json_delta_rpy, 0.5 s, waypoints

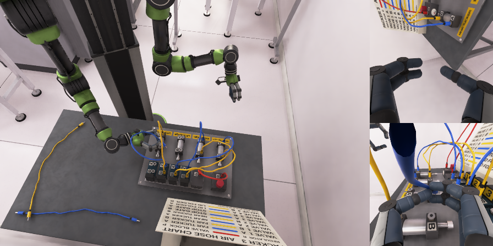R 408 60 120, 54 84 -6, 84 -54 7, 0, tips 0 -7 127, 12 5 132, -12 2 127. L 384 480 216, 87 -17 -47, -44 21 -88, 31, tips 0 24 129, 12 -24 130, -12 -24 130. Base. Camera 862 -26 1073, -46 22 -86, 39 92 2

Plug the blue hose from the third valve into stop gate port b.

{"right": {"position": {"x": 0.1, "y": -0.2, "z": 0.0}, "rotation": {"roll": 0.2, "pitch": 0.0, "yaw": 0.1}, "thumb": {"thumb_x": 0.0, "thumb_y": 8.0, "thumb_z": -4.2}, "index": {"index_x": 0.0, "index_y": -12.0, "index_z": -7.2}, "middle": {"middle_x": 0.0, "middle_y": -1.4, "middle_z": -1.0}}, "left": {"position": {"x": 0.1, "y": -0.5, "z": 0.2}, "grip": 0.25, "thumb": {"thumb_x": 0.0, "thumb_y": 0.1, "thumb_z": 0.2}, "index": {"index_x": 0.0, "index_y": -0.3, "index_z": 0.1}, "middle": {"middle_x": 0.0, "middle_y": -0.3, "middle_z": 0.1}}, "base": {"forward": -0.5, "left": 0.0, "turn_left": 0.0}}
